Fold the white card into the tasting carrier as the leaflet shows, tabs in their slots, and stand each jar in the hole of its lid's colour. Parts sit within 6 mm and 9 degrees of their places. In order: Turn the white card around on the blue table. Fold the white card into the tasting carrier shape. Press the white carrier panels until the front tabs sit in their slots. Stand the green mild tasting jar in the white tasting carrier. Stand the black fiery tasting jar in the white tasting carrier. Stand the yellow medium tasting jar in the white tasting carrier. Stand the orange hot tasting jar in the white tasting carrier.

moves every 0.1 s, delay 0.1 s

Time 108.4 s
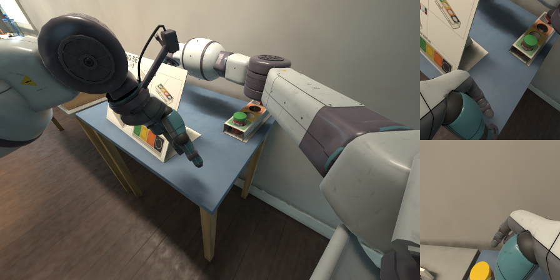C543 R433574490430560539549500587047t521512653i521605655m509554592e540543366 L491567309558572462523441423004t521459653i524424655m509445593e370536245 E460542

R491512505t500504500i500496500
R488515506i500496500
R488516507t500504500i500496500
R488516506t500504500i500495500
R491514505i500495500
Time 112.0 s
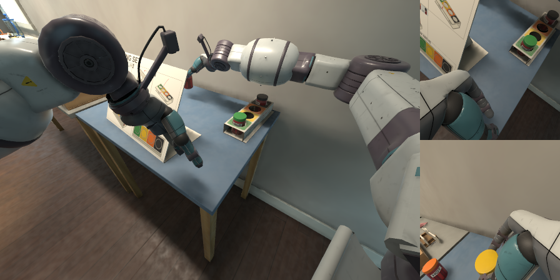C543 R477569447422560516520499598028t521523653i522588655m509556579e612540350 L491567309559572462523441423004t521459653i524424655m509445593e370536245 E460542

R540500465499492500500e547495470
R540500465499492500500e544494469
R540500466500492500500
R540500466500491500500
R540500465499491500500
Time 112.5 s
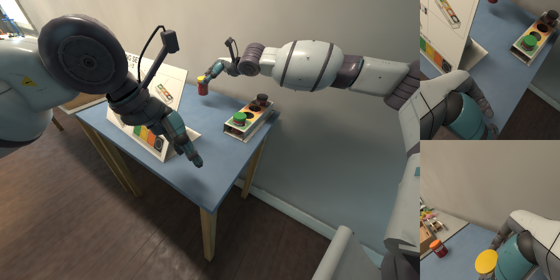C543 R498569428421561506507499600028t521523653i522588655m509556579e634538333 L491567309559572462523441423004t521459653i524424655m509445593e370536245 E460542

R540500465499492501500
R540500466499492501500
R540500466499492500500e532495460
R540499466500492500500e530496458
R539499465500492500500e528496457
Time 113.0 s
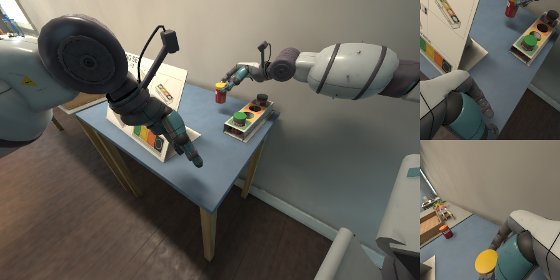C543 R518569409420560495493499600028t521523653i522588655m509556579e652535312 L491567309559572462523441423004t521459653i524424655m509445593e370536245 E460542

R540500465499492500500e526497456
R539499466499493500500e523501457
R535499470500493500500e519505461
R529499475500494501500e515508466
R520501482499495501500
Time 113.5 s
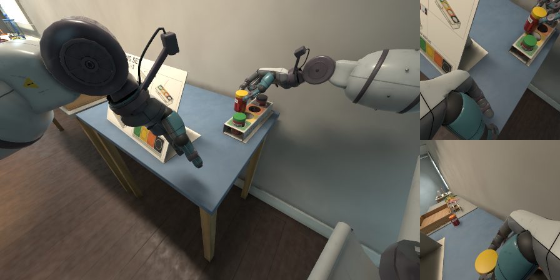C543 R536569392421560486482499598028t521523653i522588655m509556579e663536291 L490567309559572462523441423004t521459653i524424655m509445593e370536245 E460542

R513500489499497500500
hold
R502499499500499500500 L500500500
hold
hold
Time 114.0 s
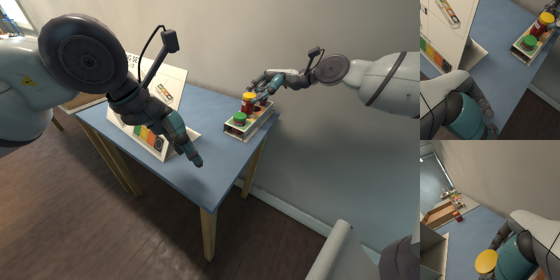C543 R540569389422560484479500598028t521523653i522588655m509556579e665537287 L491567309559572462523441423004t521459653i524424655m509445593e370536245 E460542

hold
R501500500
R502501500
R503502500t504523496
R503505499
R502508499
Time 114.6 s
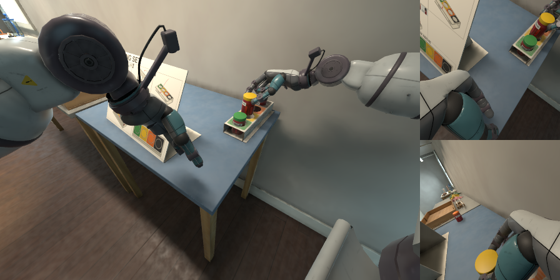C543 R541570389422560484479500598028t522523653i522588655m509556579e665537286 L491567309559572462523441423004t521459653i524424655m509445593e370536245 E460542

R502513500
R501517500
R501520500
R500521500
R500518500
